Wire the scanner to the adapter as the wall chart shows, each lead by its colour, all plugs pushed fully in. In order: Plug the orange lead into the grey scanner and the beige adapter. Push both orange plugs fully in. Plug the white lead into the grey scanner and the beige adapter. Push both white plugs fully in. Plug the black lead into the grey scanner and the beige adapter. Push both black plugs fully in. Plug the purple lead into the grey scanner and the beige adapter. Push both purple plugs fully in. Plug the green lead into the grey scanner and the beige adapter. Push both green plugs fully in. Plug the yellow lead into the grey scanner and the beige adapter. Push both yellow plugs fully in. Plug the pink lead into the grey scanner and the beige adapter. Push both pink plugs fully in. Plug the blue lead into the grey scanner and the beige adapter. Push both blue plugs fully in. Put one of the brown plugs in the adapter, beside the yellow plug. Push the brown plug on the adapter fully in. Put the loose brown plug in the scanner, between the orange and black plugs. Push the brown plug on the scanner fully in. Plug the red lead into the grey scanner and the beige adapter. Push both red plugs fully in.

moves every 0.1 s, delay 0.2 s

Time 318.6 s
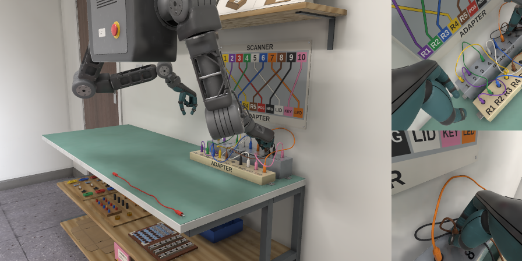C512 R573588584523582553592499461000t514534625i516554626m506545563r490543556e521541479 L491556622500600500408500461012t515472624i515434625m506457574r490460566e379524610

R501500499t502510496i502492496m500501503r500499504
Rt501500499i500504499m500497507r500499505
Rt501497499i499508499m500498509r500497507
R501500500t501497500i499508500r500498507
R501499499t501497500i499507500m500501503
R500496499t500499500i499506500m500501502
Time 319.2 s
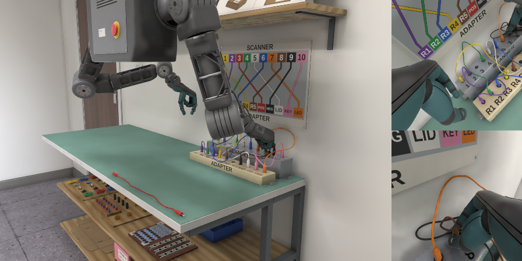C512 R573588584523582553592499461003t515532624i516559625m506543572r490540563e521541479 L491556622500600500408500461012t515472624i515434625m506457574r490460566e379524610

R499492498
R498490499500500501500i499503500m500500501
R498490499
hold
R500498500i499500500
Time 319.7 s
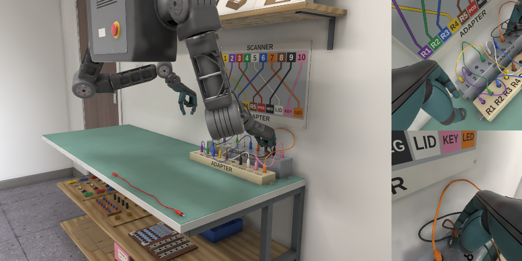C512 R572585584523582553592499461008t515531624i515565625m506544574r490540566e521541479 L491556622500600500408500461012t515472624i515434625m506457574r490460566e379524610

hold
Ri500499501
Rt500504500i500498500
R500499500i501496500
R500498500t500504500i501495500
Rt500504500
Ri500495500
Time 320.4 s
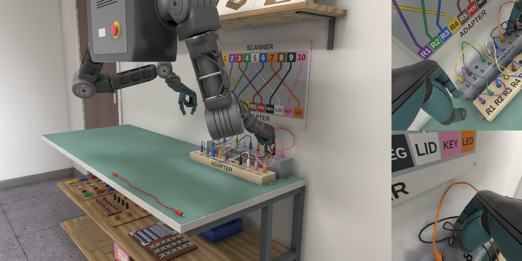C512 R572583584523582553592500461004t515534624i515562625m506544574r490540566e521541479 L491556622500600500408500461012t515472624i515434625m506457574r490460566e379524610

Rt500504500i500495500
Rt500504500i501495500
Rt500504500
R500501500t500506498i501493498m500500499r500501499
R500503500t501513496i502485495m500500497r500500497
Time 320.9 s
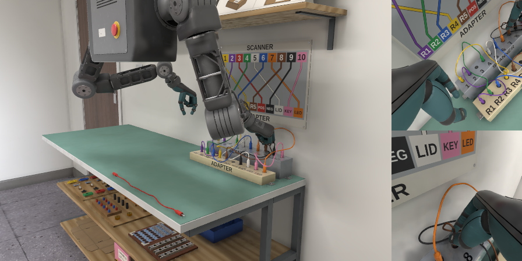C512 R572583584523582553592500461000t515538625i516556626m506544574r490540566e521541478 L491556622500600500408500461012t515472624i515434625m506457574r490460566e379524610

R500505500t501519493i503480492
R499506499t501518493m500500497r500500497
R498507498m500500497r500500497
Rt500518493m500500497r500500497
Rm500500497r500500497
